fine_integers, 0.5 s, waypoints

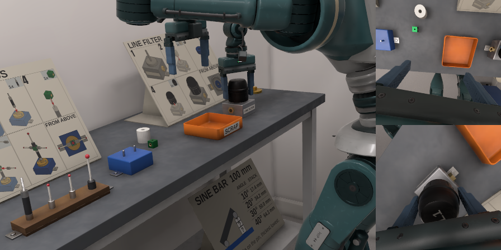R 462 -59 72, 0 1 -100, 39 92 1, 79. L 400 202 213, 0 0 -100, 0 -100 0, 110. Base. Camera -503 1033 428, 71 -64 -30, -68 -73 -8
46184,-5943,7151,-6193,-30759,-110,7869,40047,20211,21316,31416,18,-1,11000,0,0,0

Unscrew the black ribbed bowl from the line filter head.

46203,-5926,7144,-6193,-30759,-110,5369,40035,20204,21317,31416,17,-2,11000,-21,14,0
